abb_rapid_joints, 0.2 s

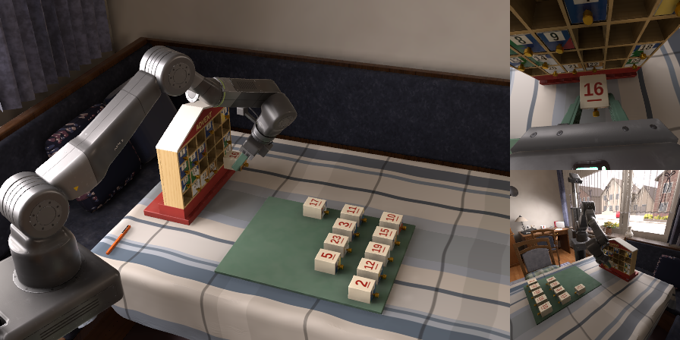R joints 4 71 40 32 86 -121, 711 23 127, -20 55 -81, 94 34 0, 45. Torso joints 499. Base. Camera -463 -1225 1134, 60 61 -52, 69 -72 -5
MoveAbsJ [3.6,70.5,39.8,32.2,86.1,-120.6], vmax, fine, tool0;
g_MoveTo 44.5;
Set_torso [499.3];
Set_base [0.0,0.0,0.0];

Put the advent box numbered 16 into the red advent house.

MoveAbsJ [1.9,69.7,41.6,32.9,84.4,-119.8], vmax, fine, tool0;
g_MoveTo 41.0;
Set_base [-0.2,0.0,0.0];
